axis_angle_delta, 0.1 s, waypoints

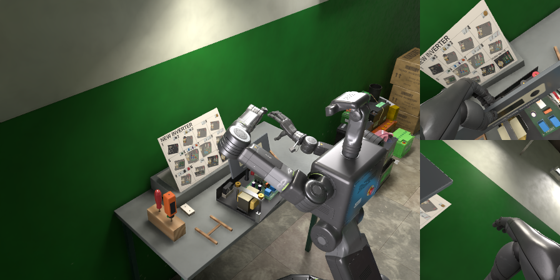R 539 -263 235, 91 3 -41, 41 -2 91, 96, tips 16 -22 117, 21 116 118, 4 117 119, -13 117 115, -29 114 95. L 461 48 287, -29 -3 -96, -95 -9 29, 2, tips 15 -38 124, 24 -55 126, 6 -55 125, -10 -43 56, -22 -42 51. Base. Camera -476 1190 1375, 59 -57 -57, -70 -71 -1

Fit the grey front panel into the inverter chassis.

right position: 0.0 0.0 0.0; rotation: 0.66 0.05 0.75 0.5; thumb: -0.1 0.0 0.0; index: 0.0 0.0 0.0; middle: 0.0 0.1 0.0; ring: 0.0 0.0 0.0; little: 0.0 0.0 0.0
left position: -3.0 -0.4 -0.3; rotation: -0.02 -1.00 0.02 3.2; gripper: 0.0; thumb: 0.6 -4.3 -2.7; index: -0.6 2.5 -1.3; middle: -0.2 2.0 -1.2; ring: 0.0 0.0 0.0; little: 0.0 0.0 0.0
base: 0.0 0.0 0.0
